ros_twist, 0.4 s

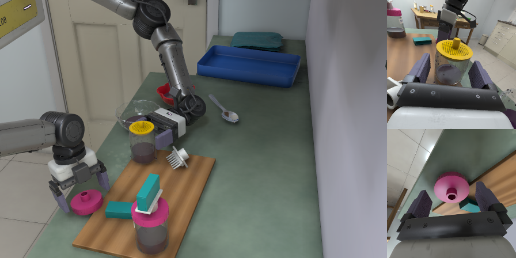R 349 -292 39, 15 -2 -99, 64 77 9, 94. L 443 -76 73, -50 -86 -1, -86 50 0, 83. Base. Camera 745 -1005 690, -16 84 -53, 98 18 -1

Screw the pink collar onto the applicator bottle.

right_twist: {linear: {x: 0.007, y: -0.002, z: -0.035}, angular: {x: 0.01, y: -0.02, z: 0.00}}
right_gripper: {position: 0.083}
left_twist: {linear: {x: -0.013, y: -0.024, z: -0.007}, angular: {x: 0.00, y: 0.00, z: 0.00}}
left_gripper: {position: 0.078}
cmd_vel: {linear: {x: 0.000, y: 0.000}, angular: {z: 0.000}}
